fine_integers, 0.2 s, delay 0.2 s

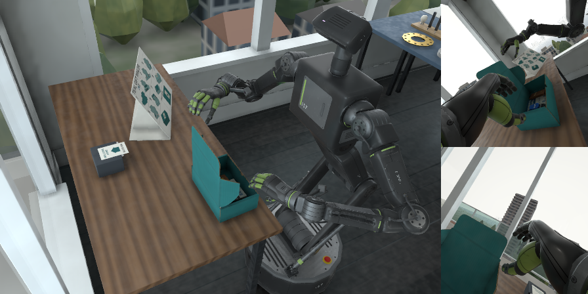R 481 -158 304, 64 48 -60, 58 21 79, 70, tips 15 5 125, 21 89 126, 4 89 125, -12 89 121, -28 91 109. L 386 154 170, 21 -57 -79, -26 75 -61, 56, tips 15 -11 125, 21 -82 125, 4 -82 126, -12 -82 122, -28 -84 109. Base. Camera 921 853 1134, -34 -66 -66, -90 43 3
48067,-15805,30353,13452,21645,11865,6980,1508,455,12454,2127,8950,12577,375,8920,12539,-1226,8948,12149,-2785,9117,10857,38571,15362,17012,-4846,28263,-9615,5553,1541,-1136,12479,2118,-8208,12543,425,-8170,12553,-1229,-8196,12159,-2794,-8434,10896,0,0,0

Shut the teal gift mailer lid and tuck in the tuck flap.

51551,-8013,30581,12328,20047,11903,6982,1513,446,12454,2124,8968,12576,379,8937,12541,-1223,8964,12149,-2759,9087,10898,42166,16429,20469,-4834,25827,-12214,5576,1546,-1145,12481,2097,-8250,12569,427,-8184,12557,-1227,-8212,12161,-2786,-8440,10893,0,13,2
